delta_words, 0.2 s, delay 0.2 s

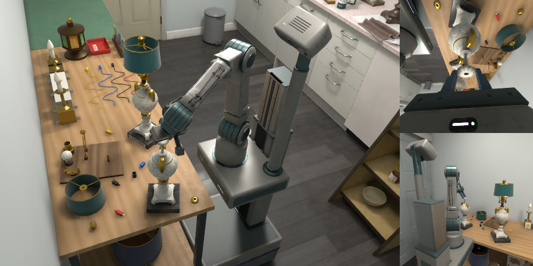R -87 845 897, -25 85 46, -88 0 -48, 44. Base. Camera 1204, 4 67 74, 100 -5 0

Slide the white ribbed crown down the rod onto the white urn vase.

R down 35 close 2 B500500500
